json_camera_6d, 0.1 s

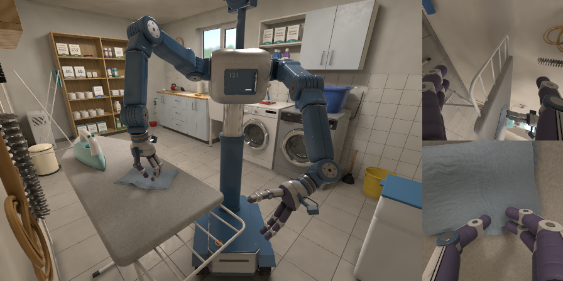R -239 130 738, 5 91 42, 95 8 -29, 21, tips 0 -11 146, 12 27 147, -12 26 147. L 136 212 537, -85 50 -19, -37 -81 -45, 126, tips 0 76 146, 12 -74 147, -12 -74 147. Camera 1296, 0 -94 -34
{"right": {"position": [-0.239, 0.130, 0.738], "rotation": [0.299, -0.414, 0.860, 0.953, 0.079, -0.293], "gripper": 0.021, "thumb": [0.000, -0.011, 0.146], "index": [0.012, 0.027, 0.147], "middle": [-0.012, 0.026, 0.147]}, "left": {"position": [0.136, 0.212, 0.537], "rotation": [0.377, 0.315, -0.871, -0.373, -0.810, -0.453], "gripper": 0.126, "thumb": [0.000, 0.076, 0.146], "index": [0.012, -0.074, 0.147], "middle": [-0.012, -0.074, 0.147]}}

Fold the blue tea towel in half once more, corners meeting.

{"right": {"position": [-0.239, 0.131, 0.738], "rotation": [0.299, -0.414, 0.860, 0.953, 0.079, -0.293], "gripper": 0.035, "thumb": [0.000, -0.011, 0.146], "index": [0.012, 0.043, 0.148], "middle": [-0.012, 0.042, 0.148]}, "left": {"position": [0.136, 0.212, 0.537], "rotation": [0.377, 0.315, -0.871, -0.372, -0.810, -0.453], "gripper": 0.126, "thumb": [0.000, 0.075, 0.145], "index": [0.012, -0.073, 0.147], "middle": [-0.012, -0.073, 0.147]}}
